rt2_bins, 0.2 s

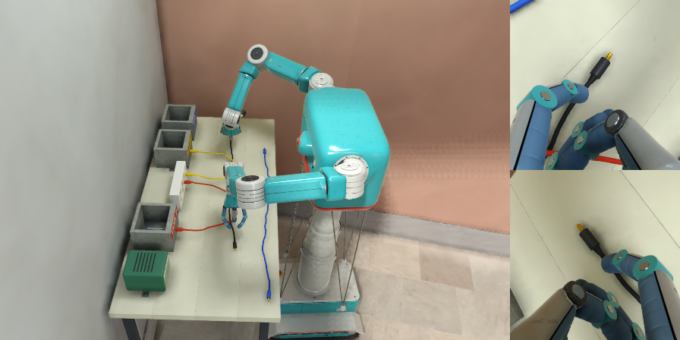R 414 -411 65, 0 -54 -84, -2 84 -54, 0, tips 0 24 80, 17 0 123, 0 -6 96, -16 0 123. L 407 166 66, -1 55 -84, -2 84 55, 0, tips 0 -23 79, 17 0 123, 0 6 96, -17 0 123. Base. Camera 427 1278 1373, -6 -74 -67, -100 5 3

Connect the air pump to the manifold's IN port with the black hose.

0 128 128 126 128 128 128 255 128 128 128 128 128 128 128 128 128 128 128 128 128 129 127 128 128 129 255 128 128 128 128 128 128 128 128 128 128 128 128 128 128 128
